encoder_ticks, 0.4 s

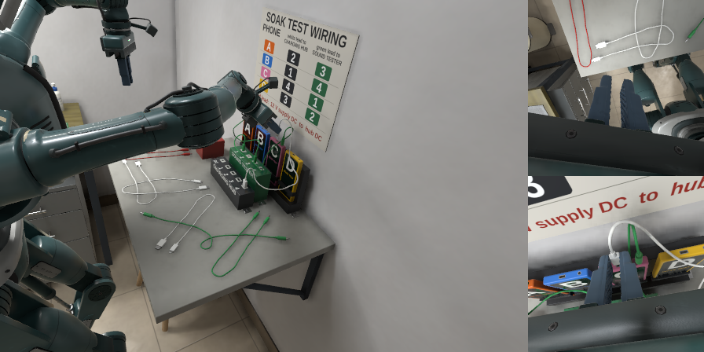R joints 102 7 -105 65 -120 60 -109, 696 -13 232, 76 0 -65, 0 -100 0, 11. L joints 146 60 -115 124 -57 93 -146, 328 232 312, 6 -4 -100, -43 -90 0, 13. Torso joints 412. Base. Camera 192 -689 606, 49 68 -55, 85 -51 14
3212,2128,850,2791,688,2726,813,11,3713,2728,736,3459,1405,3102,387,13,412,0,0,2048

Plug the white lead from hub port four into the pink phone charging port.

3200,2124,845,2781,677,2712,815,0,3712,2728,736,3459,1405,3102,387,13,412,0,0,2048
